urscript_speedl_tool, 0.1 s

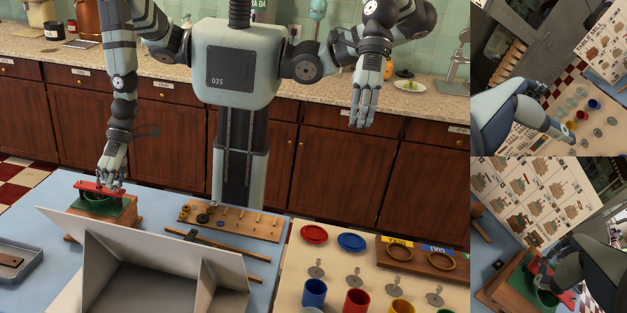R -268 617 872, 0 100 1, -26 1 -97, 9, tips 14 24 91, 15 53 92, 5 38 52, -8 36 47. L 262 331 762, 0 100 0, 25 0 97, 81, tips 13 10 103, 18 -89 104, 3 -89 105, -11 -90 102. Base. Camera 776, 3 51 86, 100 -6 0

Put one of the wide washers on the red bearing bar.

speedl(in_tool([-0.003, 0.007, 0.012, 0.00, 0.00, 0.00]), a=5) # right
rq_move(255) # right
set_thumb([0.000, 0.000, 0.000]) # right
set_index([0.000, 0.000, 0.000]) # right
set_middle([0.000, 0.000, 0.000]) # right
set_ring([0.000, 0.000, 0.000]) # right
speedl(in_tool([0.004, -0.001, -0.001, 0.00, 0.00, 0.00]), a=5) # left
rq_move(0) # left
set_thumb([0.000, 0.000, 0.000]) # left
set_index([0.000, 0.000, 0.000]) # left
set_middle([0.000, 0.000, 0.000]) # left
set_ring([0.000, 0.000, 0.000]) # left
set_base([0.000, 0.000, 0.00])
